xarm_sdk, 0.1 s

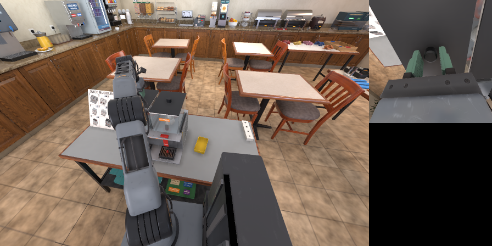R 292 -560 1119, -1 -21 -98, -100 7 0, 37. Base. Head -83 43. Camera -50 84 1529, 9 -73 -68, -99 -12 0
arm.set_servo_cartesian([292.0, -560.0, 1118.8, 180.0, -12.1, -94.0])
arm.set_gripper_position(335)
base.move(0.0, 0.0, 0.0)
head.move(-83.1, 43.0)

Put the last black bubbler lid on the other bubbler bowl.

arm.set_servo_cartesian([288.0, -552.6, 1141.7, 180.0, -12.1, -94.0])
base.move(-0.2, 0.0, 0.0)
